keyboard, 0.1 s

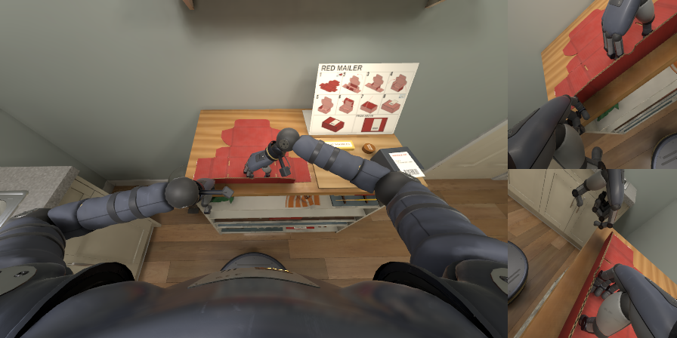R 20 596 349, 9 100 1, -100 9 -2, 40, tips 15 19 125, 21 72 125, 4 74 125, -12 76 122, -27 78 109. L -152 573 234, 0 98 -19, 1 -19 -98, 32, tips 16 -15 108, 16 -79 109, 6 -44 74, -10 -40 66, -22 -39 60. Base. Head 0 57. Camera 1496, 0 84 54, 100 0 0

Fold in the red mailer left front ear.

R> z9 index 0 1 -1
